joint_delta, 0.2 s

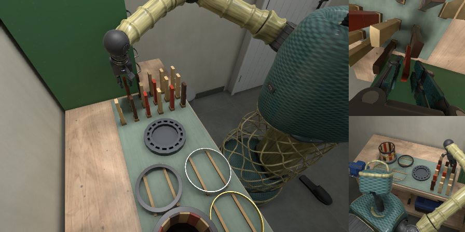R joints 112 22 67 82 96 92 -52, 864 -97 155, 10 -33 -94, 95 31 0, 29. Torso joints 590. Base. Camera 691 562 653, -6 -65 -76, -100 8 1

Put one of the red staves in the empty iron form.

R497500499500500498501477 B500500500
